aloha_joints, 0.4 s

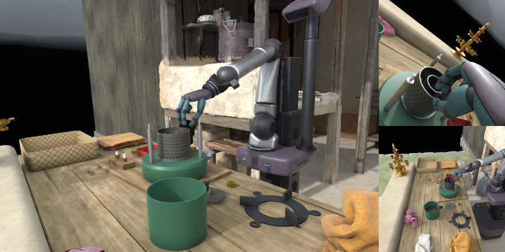R joints -1 -10 3 118 -43 20 51, 513 -6 189, 35 -8 -93, 91 -21 36, 18, tips 15 31 124, 24 63 126, 6 64 125, -10 40 66, -21 39 60. Torso joints 440. Base. Camera 1095 676 347, -64 -74 -19, -75 66 -4
[-0.015, -0.168, 0.047, 2.055, -0.756, 0.352, 0.884, 0.18, 0.015, 0.031, 0.124, 0.024, 0.063, 0.126, 0.006, 0.064, 0.125, -0.010, 0.040, 0.066, -0.021, 0.039, 0.060, 0.440, 0.000, 0.000, 0.000]

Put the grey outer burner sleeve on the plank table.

[0.056, -0.140, 0.117, 2.111, -0.929, 0.292, 1.074, 0.18, 0.015, 0.030, 0.124, 0.023, 0.063, 0.125, 0.006, 0.063, 0.125, -0.010, 0.040, 0.066, -0.021, 0.039, 0.059, 0.440, 0.000, 0.000, 0.000]
